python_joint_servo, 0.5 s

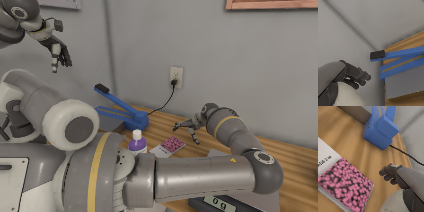R joints 135 92 -91 102 113 -59 -39, 641 -431 851, 0 1 -100, 74 67 1, 81, tips 13 -32 89, 18 110 90, 3 111 91, -11 111 88, -26 105 69. L joints 169 26 -63 105 95 -115 80, 579 39 1196, 0 0 -100, -100 0 0, 81, tips 13 10 103, 18 -89 104, 3 -89 105, -11 -90 102, -24 -88 86. Torso joints 64. Camera -14 -283 1331, 90 -3 -43, -2 -100 2
right.servo_j([2.352, 1.610, -1.586, 1.774, 1.974, -1.036, -0.686])
right.gripper.move(0.081)
right.move_thumb(0.013, -0.032, 0.089)
right.move_index(0.018, 0.110, 0.090)
right.move_middle(0.003, 0.111, 0.091)
right.move_ring(-0.011, 0.111, 0.088)
right.move_little(-0.026, 0.105, 0.069)
left.servo_j([2.955, 0.456, -1.105, 1.831, 1.664, -2.014, 1.389])
left.gripper.move(0.081)
left.move_thumb(0.013, 0.010, 0.103)
left.move_index(0.018, -0.089, 0.104)
left.move_middle(0.003, -0.089, 0.105)
left.move_ring(-0.011, -0.090, 0.102)
left.move_little(-0.024, -0.088, 0.086)
torso.move(0.064)

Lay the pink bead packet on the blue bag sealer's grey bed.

right.servo_j([2.312, 1.607, -1.582, 1.912, 1.879, -0.947, -0.546])
right.move_thumb(0.013, -0.032, 0.088)
right.move_index(0.018, 0.111, 0.089)
right.move_middle(0.003, 0.110, 0.091)
